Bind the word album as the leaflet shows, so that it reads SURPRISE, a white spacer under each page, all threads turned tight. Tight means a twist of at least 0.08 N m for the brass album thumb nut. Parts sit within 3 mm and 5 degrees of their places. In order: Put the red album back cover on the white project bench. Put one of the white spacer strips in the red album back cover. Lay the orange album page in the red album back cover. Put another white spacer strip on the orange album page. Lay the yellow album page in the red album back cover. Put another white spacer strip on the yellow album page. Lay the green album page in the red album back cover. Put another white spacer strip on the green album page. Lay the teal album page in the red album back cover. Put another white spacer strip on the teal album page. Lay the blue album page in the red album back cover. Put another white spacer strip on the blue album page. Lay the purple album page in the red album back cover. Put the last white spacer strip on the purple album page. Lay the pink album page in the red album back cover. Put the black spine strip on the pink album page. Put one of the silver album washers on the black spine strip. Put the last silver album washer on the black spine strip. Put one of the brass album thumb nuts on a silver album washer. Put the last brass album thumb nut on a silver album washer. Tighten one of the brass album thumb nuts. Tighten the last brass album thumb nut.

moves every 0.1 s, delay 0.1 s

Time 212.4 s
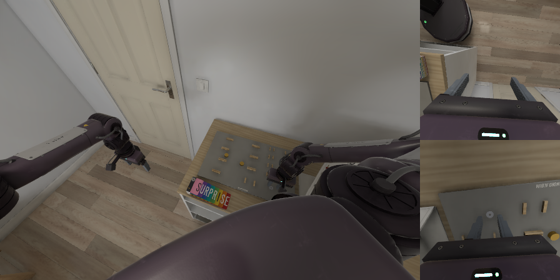C552 R581679316500600500407500536033e619551285 L412657331500600500406500533096e398561264 E474552

hold
R498499499
hold
hold
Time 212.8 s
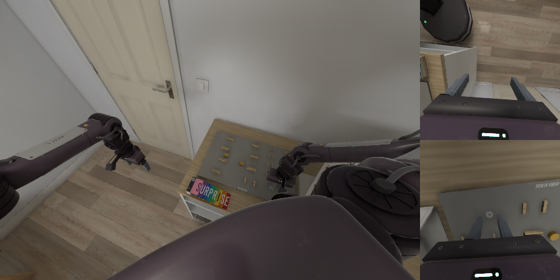C552 R581679316500600500407500536033e619552285 L412657331500600500406500533096e398561263 E474552

hold
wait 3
R500506498
R501513498
R501515498
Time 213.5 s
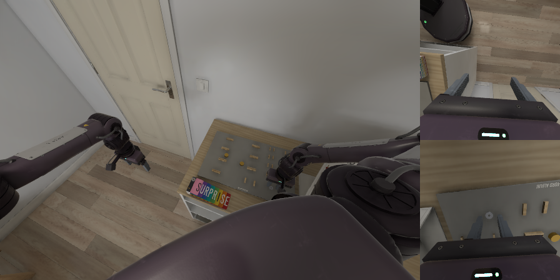C552 R581681316500600500407500536033e619552287 L412657331500600500406500533096e398561264 E474552

R501512499
R501507498
hold
hold
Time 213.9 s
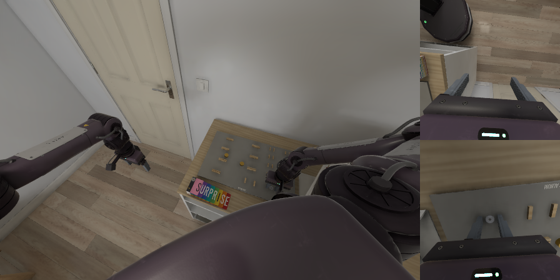C552 R582686315500600500407500536033e617553291 L412657331500600500406500533096e398561263 E474552

hold
R500500499500500500483
hold
hold
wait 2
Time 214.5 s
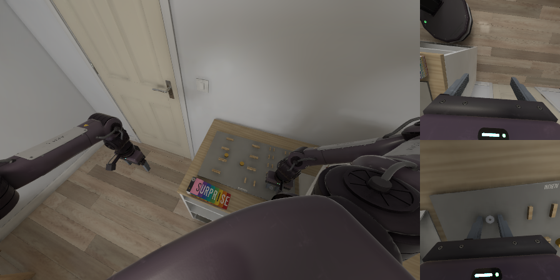C552 R582686316500600500407500536031e617554291 L412657331500600500406500533096e398561264 E474552

hold
hold
hold
R498487499
